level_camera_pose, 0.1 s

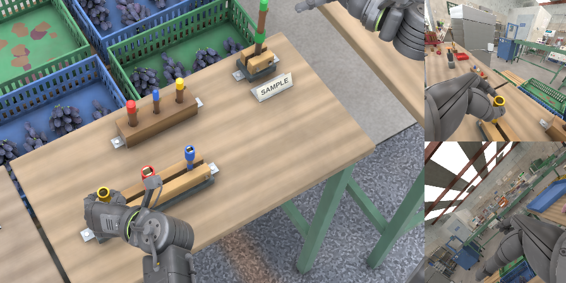R 148 787 742, -100 5 -4, -5 -1 100, 81, tips 13 -10 103, 18 89 104, 3 90 105, -11 90 102, -24 88 86. L -174 1106 527, -13 66 74, 99 0 17, 9, tips 14 -24 104, 13 -53 106, 5 -37 53, -9 -35 47, -18 -35 43. Camera 1238, 2 87 50, 100 -2 0
R537697436400505496495499600081t500500500i500500500m500500500r500500500l500500500 L456777382487566574599500517009t500500500i500500500m500500500r500500500l500500500

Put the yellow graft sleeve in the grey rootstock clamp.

L457779382487566574599500517000t501489497i501512497
